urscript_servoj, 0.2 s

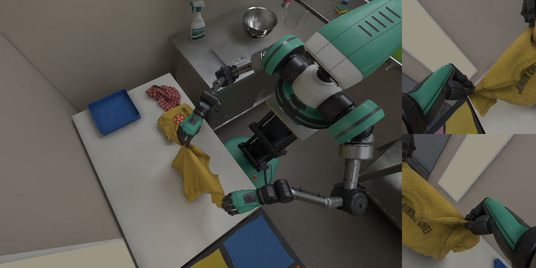R joints 37 33 -26 110 33 -61 16, 587 -124 1114, 43 17 -89, 82 34 46, 0, tips 12 42 125, 21 51 126, 1 51 126, -13 47 122, -28 49 109. L joints 42 48 -34 110 43 -52 22, 585 165 1112, 42 -16 -89, -83 34 -45, 0, tips 11 -43 124, 21 -48 125, 2 -51 126, -12 -47 122, -27 -49 110. Torso joints 346. Base. Camera 752 169 1916, -27 -34 -90, -84 55 5
servoj([0.6506, 0.5787, -0.4550, 1.9229, 0.5764, -1.0563, 0.2862]) # right
rq_move(255) # right
set_thumb([0.012, 0.042, 0.125]) # right
set_index([0.021, 0.051, 0.126]) # right
set_middle([0.001, 0.051, 0.126]) # right
set_ring([-0.013, 0.047, 0.122]) # right
set_little([-0.028, 0.049, 0.109]) # right
servoj([0.7401, 0.8450, -0.5941, 1.9229, 0.7431, -0.9070, 0.3871]) # left
rq_move(255) # left
set_thumb([0.011, -0.043, 0.124]) # left
set_index([0.021, -0.048, 0.125]) # left
set_middle([0.002, -0.051, 0.126]) # left
set_ring([-0.012, -0.047, 0.122]) # left
set_little([-0.027, -0.049, 0.110]) # left
set_torso([0.346])
set_base([0.000, 0.000, 0.0000])

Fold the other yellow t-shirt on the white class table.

servoj([0.7105, 0.5437, -0.4577, 1.8800, 0.5397, -1.0714, 0.3021]) # right
set_thumb([0.019, 0.075, 0.107]) # right
set_index([0.019, 0.029, 0.116]) # right
set_middle([0.004, 0.040, 0.120]) # right
set_ring([-0.013, 0.048, 0.122]) # right
servoj([0.7932, 0.8027, -0.5924, 1.8803, 0.7161, -0.9285, 0.3958]) # left
set_thumb([0.019, -0.076, 0.107]) # left
set_index([0.019, -0.030, 0.116]) # left
set_middle([0.005, -0.040, 0.120]) # left
set_little([-0.028, -0.049, 0.110]) # left
